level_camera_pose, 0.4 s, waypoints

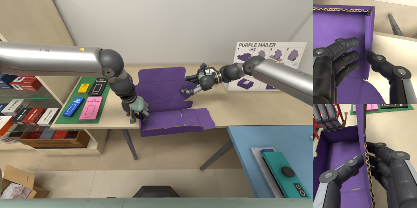R 134 429 458, -90 44 -1, -1 0 100, 0, tips 0 -8 144, 23 7 146, 0 6 146, -23 6 146. L -78 497 340, 16 98 10, -99 17 -5, 9, tips 0 9 144, 23 -18 146, 0 -18 146, -23 -17 146. Base. Head 0 50. Camera 592, 0 77 64, 100 0 0
R533607364410544499499500600000t500500500i500500500m500500500r500500500 L480624335516598510401517495009t500500500i500500500m500500500r500500500 B500500500 E500500

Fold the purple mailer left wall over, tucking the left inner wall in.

R534608365410544493494502600000t500499500i500501500m500501500r500501500 L497631343502600501400503493049t500524501i500482500m500481500r500480501
